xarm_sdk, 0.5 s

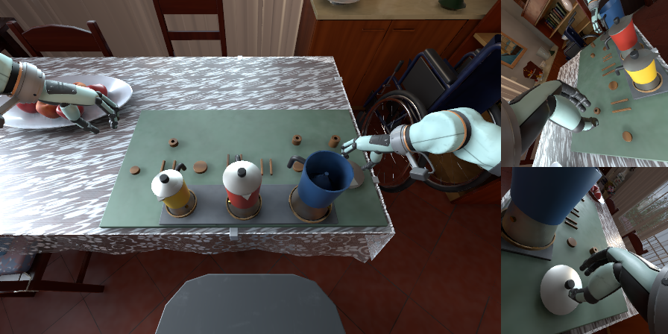R 459 -276 842, -1 1 -100, 57 82 0, 37, tips 13 14 104, 18 65 105, 3 64 105. L 466 315 974, 0 0 -100, -50 87 0, 23, tips 13 -21 105, 18 -57 106, 3 -57 106. Head 0 49. Camera 153 0 1319, 52 0 -85, 0 -100 0
right.set_servo_cartesian([458.7, -276.0, 842.0, 180.0, -0.5, 145.3])
right.set_gripper_position(395)
right.move_thumb(12.6, 14.3, 104.2)
right.move_index(18.1, 64.5, 105.2)
right.move_middle(3.4, 64.1, 104.9)
left.set_servo_cartesian([466.3, 315.2, 974.1, 179.7, 0.0, -149.9])
left.set_gripper_position(241)
left.move_thumb(12.9, -21.5, 104.8)
left.move_index(17.6, -57.1, 105.5)
left.move_middle(2.9, -56.8, 105.5)
head.move(0.1, 49.1)

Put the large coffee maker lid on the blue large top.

right.set_servo_cartesian([458.7, -275.6, 839.3, 180.0, -0.5, 145.3])
right.set_gripper_position(374)
right.move_thumb(12.6, 16.7, 104.2)
right.move_index(18.1, 62.0, 105.2)
right.move_middle(3.4, 62.2, 104.9)
left.set_servo_cartesian([466.6, 313.6, 973.4, 179.7, 0.0, -149.9])
left.set_gripper_position(240)
left.move_thumb(13.0, -21.5, 104.8)
left.move_index(17.6, -57.2, 105.5)
left.move_middle(2.9, -56.9, 105.6)
